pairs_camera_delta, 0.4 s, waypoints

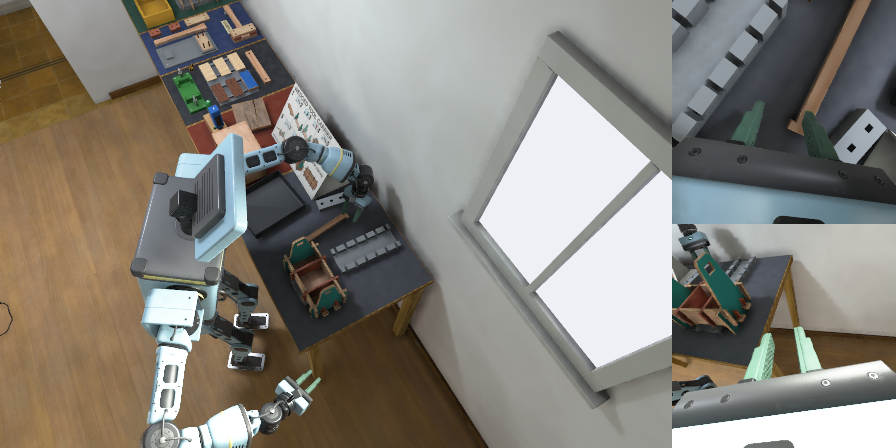R -77 510 1545, 59 -35 73, 75 58 -32, 27. L 59 -37 1987, -27 74 61, -78 -54 30, 50. Base. Camera 1791, 0 -48 -87

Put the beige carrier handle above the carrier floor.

R: position x=+0 y=+0 z=+0 | L: position x=-8 y=-32 z=+34 rotation rx=+4.4 ry=+10.9 rz=+10.1 | base forward=+0 left=+0 turn_left=+0.0
